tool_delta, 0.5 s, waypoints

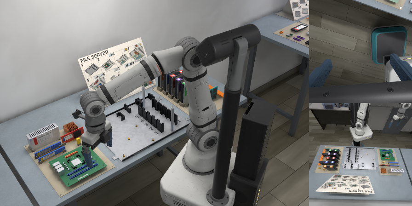R -212 914 935, 0 100 0, 49 0 87, 110. Base. Camera 1208, -1 59 80, 100 1 0

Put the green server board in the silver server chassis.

R501502500 B479503400
